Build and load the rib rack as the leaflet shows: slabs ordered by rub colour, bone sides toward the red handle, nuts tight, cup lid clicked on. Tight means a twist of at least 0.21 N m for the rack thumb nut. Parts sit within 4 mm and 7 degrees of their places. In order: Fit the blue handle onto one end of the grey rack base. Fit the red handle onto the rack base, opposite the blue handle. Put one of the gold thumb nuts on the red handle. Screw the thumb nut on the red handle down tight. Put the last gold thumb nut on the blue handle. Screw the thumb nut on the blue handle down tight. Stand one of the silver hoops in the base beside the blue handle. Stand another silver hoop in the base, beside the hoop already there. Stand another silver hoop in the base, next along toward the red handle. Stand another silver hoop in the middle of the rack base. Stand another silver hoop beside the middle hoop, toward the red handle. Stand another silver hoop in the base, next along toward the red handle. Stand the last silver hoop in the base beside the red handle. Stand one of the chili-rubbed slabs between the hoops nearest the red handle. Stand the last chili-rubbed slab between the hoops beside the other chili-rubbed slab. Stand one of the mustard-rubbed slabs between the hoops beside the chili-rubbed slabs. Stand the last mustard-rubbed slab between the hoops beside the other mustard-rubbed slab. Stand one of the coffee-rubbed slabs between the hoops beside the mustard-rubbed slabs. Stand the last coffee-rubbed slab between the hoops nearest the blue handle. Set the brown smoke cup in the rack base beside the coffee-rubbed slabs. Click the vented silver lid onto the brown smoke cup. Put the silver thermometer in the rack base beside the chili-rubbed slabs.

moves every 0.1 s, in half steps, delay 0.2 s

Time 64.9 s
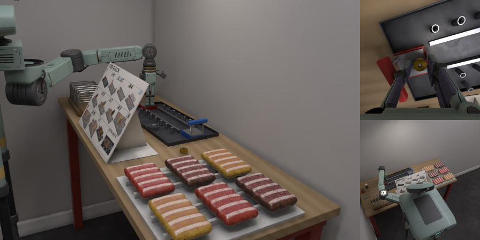C519 R467613647500600500548500412035e379564631

R500500500500382500500
R500500500500382500500
R500500500500380500500
R500500500500380500500
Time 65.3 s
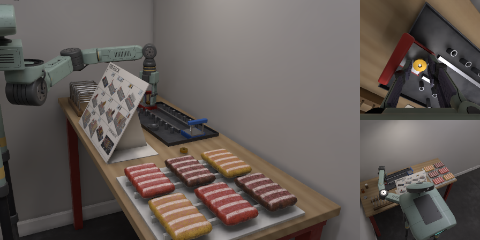C519 R467613647500600500598500480035e379562630

R498500500500382500500
R498500500500382500500e500496500
R500500500500406500487
R502500500500454500500
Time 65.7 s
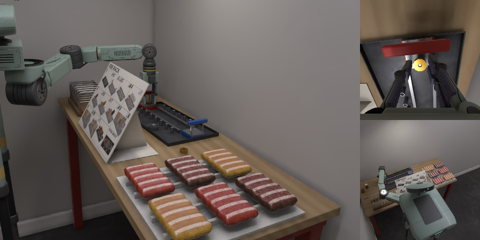C519 R467613647500600500578500563035e378560630

hold
hold
hold
hold
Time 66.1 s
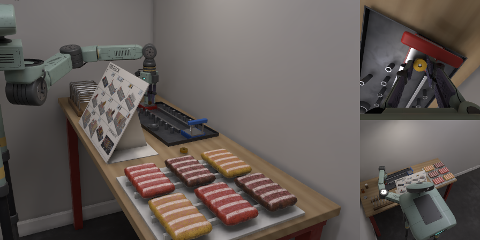C519 R467613647500600500555500584028e378560630

hold
R500500500500500500490
hold
hold
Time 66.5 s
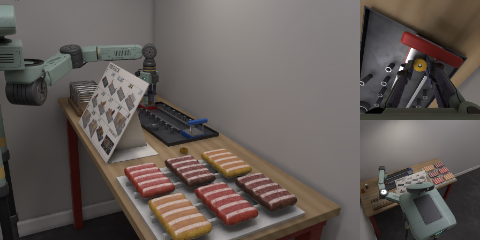C519 R467613647500600500555500584027e378560630

hold
hold
R500500500500546500500
R500500500500590500500
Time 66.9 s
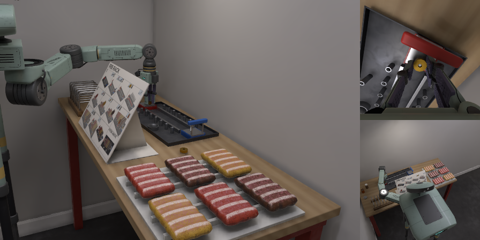C519 R467613647500600500555500584027e378560630

R500500500500608500500
R500500500500610500500
R500500500500610500500
R500500500500610500500
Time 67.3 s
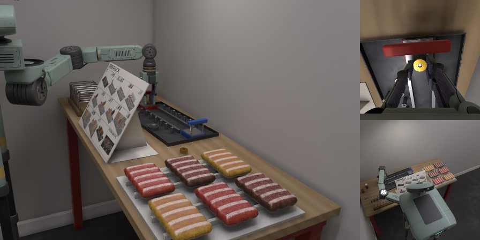C519 R467613647500600500596500526027e378562630

R500500500500610500500
R500500500500610500500
R500500500500610500500
R500500500500608500500
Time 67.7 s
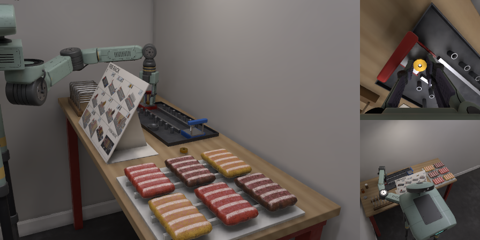C519 R467614647500600500586500448027e379564631

R500500500500612500500
R500500500500612500500
R500500500500608500500
R500500500500610500500
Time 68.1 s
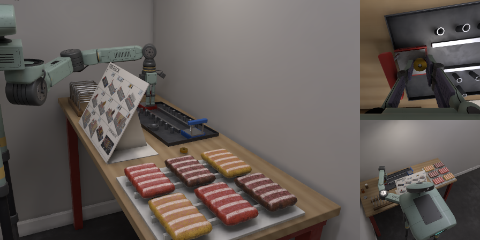C519 R467614647500600500522500403027e379565631

R500500500500612500500
R500500500500612500500
R500500500500608500500
R500500500500608500500
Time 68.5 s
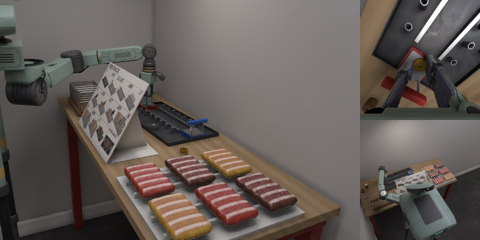C519 R467614647500600500445500417027e379566631

R500500500500612500500e504510501
R500500500500610500500
R500500500500610500500
R500500500500608500500
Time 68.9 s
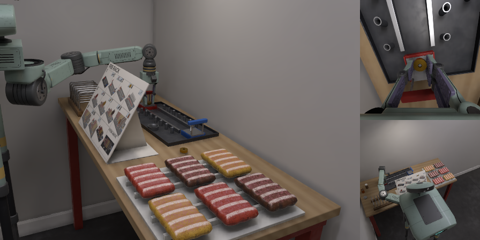C519 R467614647500600500400500491027e379568631

R500500500500612500500
R500500500500610500500
R500500500500610500500
R500500500500602500500
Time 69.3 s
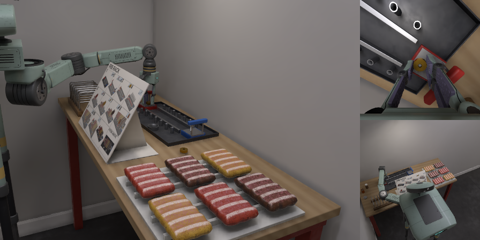C519 R467614647500600500419500559027e380568631

R500500500500564500500
hold
R500500500500504500500
hold
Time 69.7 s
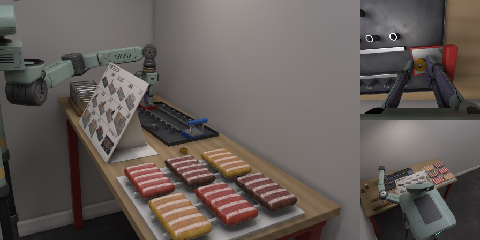C519 R467614647500600500456500590027e380569631

hold
R500500500500500500510
R500500500500500500508
hold
hold
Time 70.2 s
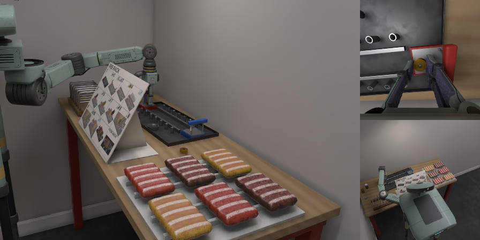C519 R467614647500600500456500590030e380569631

R500500500500492500500
R500500500500452498500
R500500500500408498500
R500498500500386500500e500502500
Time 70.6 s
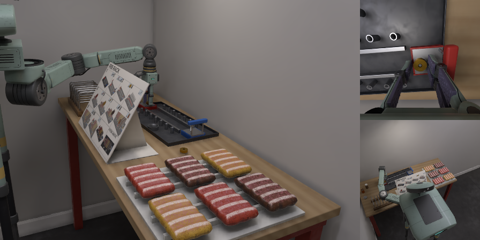C519 R467614647500600500444500583035e379569631

R500500500500380500500
R500500500500382500500
R498500501500380500500
R500500500500380500500
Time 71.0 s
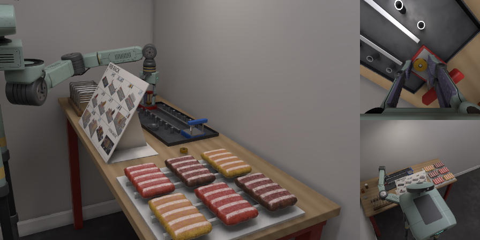C519 R467614647500600500400500501035e379568631

R500500500500382500500
R500500500500382500500
R500500500500380498500
R500500500500378498500
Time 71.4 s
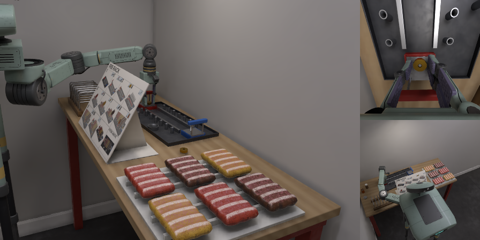C519 R467614647499600500426500433035e379567631

R500500500500380500500
R500500500500382500500e498500500
R500500500500382500500
R500500500500380500500
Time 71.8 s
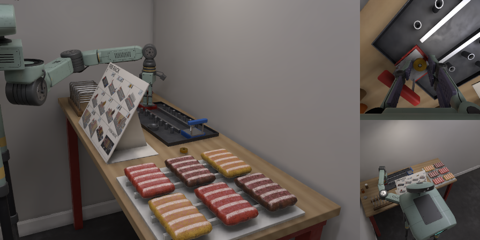C519 R467614647500600500505500400035e379566631

R500500500500378500500
R500500500500380500500
R500498500500380500500
R500500500500382500500
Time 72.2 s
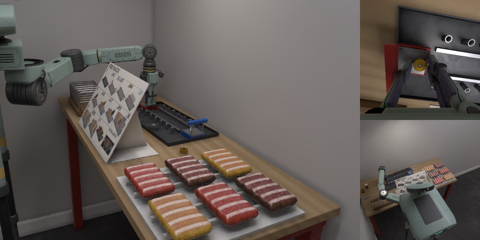C519 R467614647500600500580500440035e379564631

R500500500500380500500
R500500500500380500500
R500498500500380500500
R498500500500380500500e496496499
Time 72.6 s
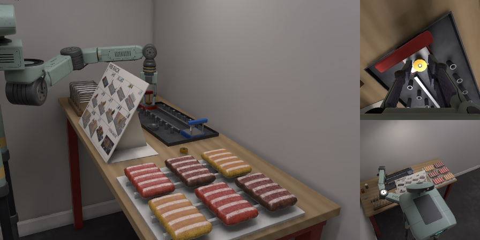C519 R467614647500600500598500522035e379562630

R500500500500386500487
R500500500500430500500
R500500500500472500500
R500500500
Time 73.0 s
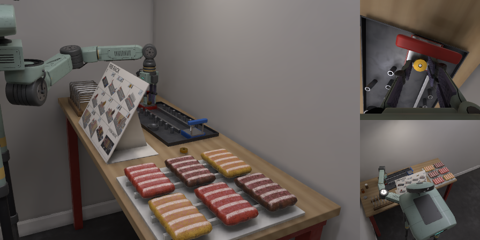C519 R467614647500600500557500582031e379560630

hold
hold
hold
R500500500500500500490
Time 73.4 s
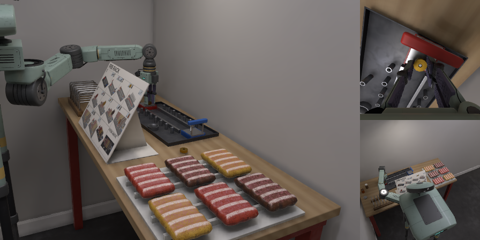C519 R467614647500600500556500583028e379560630

hold
hold
hold
hold
R500500500500548500500
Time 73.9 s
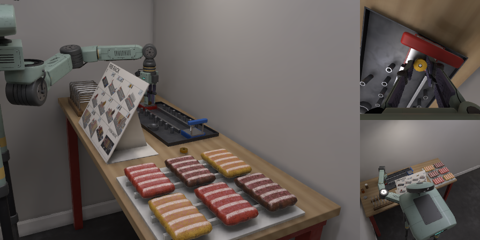C519 R467614647500600500556500583027e379560630

R500500500500598498500
R500500500500620498500
R500500500500618500500
R500500500500618500500
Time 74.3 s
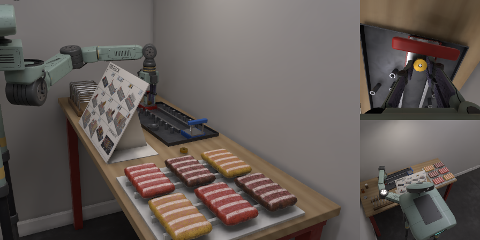C519 R467614647500600500586500551027e378562630

R500500500500620500500
R500500500500618500500
R500500500500620500500
R500500500500622500500
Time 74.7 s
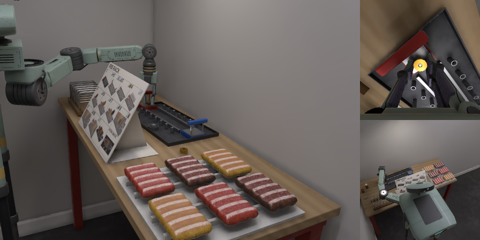C519 R467614647500600500594500467027e379563631

R500500498500620500500
R500500498500620500500
R500500498500620500500
R500500498500620500500
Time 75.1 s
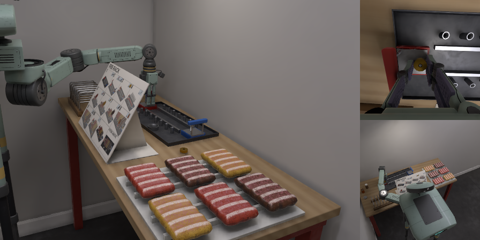C519 R467614647500600500535500406027e379565631

R500500498500620500500
R500500498500618500500
R500500498500620500500
R498500500500620500500e501514502
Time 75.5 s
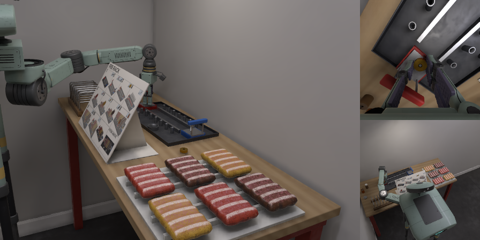C519 R467614647500600500452500412027e379566631

R498500500500618500500
R498500500500618500500
R498500500500620500500
R498500500500622500500
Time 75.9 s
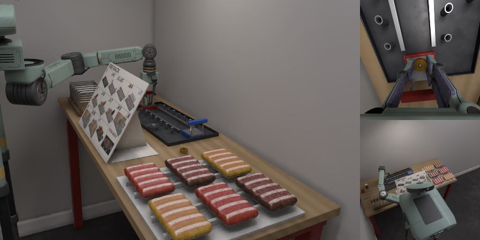C519 R467614647500600500400500492027e379568631

R498500500500620500500
R498500500500618500500
R498500500500614500500
R500500500500570500500
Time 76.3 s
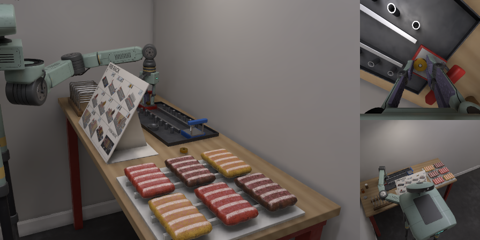C519 R467614647500600500430500571027e379569631

R500500502500526500500
hold
hold
R500500502500500500510
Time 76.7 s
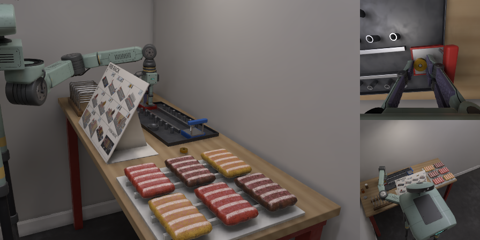C519 R467614647500600500456500590027e379569631

R500500500500500500508
hold
R500500500
R500500500500492500500
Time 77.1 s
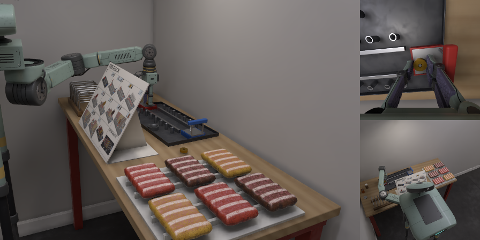C519 R467614647500600500456500590034e379569631

R500500500500452500500
R500500500500408500500
R500500500500384500500
R498500501500380500500e502500500
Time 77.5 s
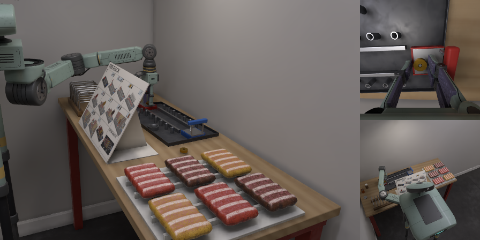C519 R467614647500600500437500577035e379569631

R498500501500380500500
R500500500500380500500
R500500500500380500500
R500500500500380500500
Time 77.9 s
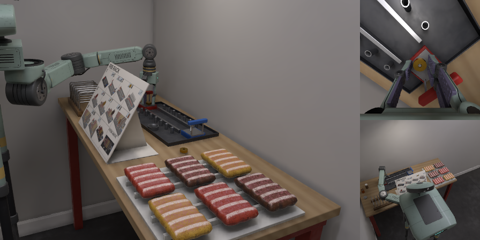C519 R467614647500600500400500490035e379568631

R500500500500380500500
R500500500500382498500
R500500500500382498500e496500501
R500500500500382500500
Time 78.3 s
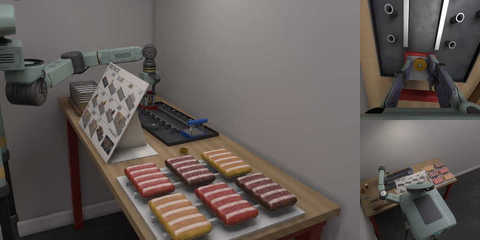C519 R467614647500600500435500424035e379566631

R500500500500380500500
R500500500500378500500
R500500500500380500500
R500500500500382500500
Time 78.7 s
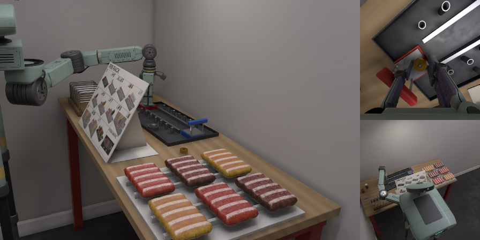C519 R467614647500600500517500401035e379565631

R500500500500378500500
R500500500500382500500e498498500
R500500500500382500500
R500500500500382500500
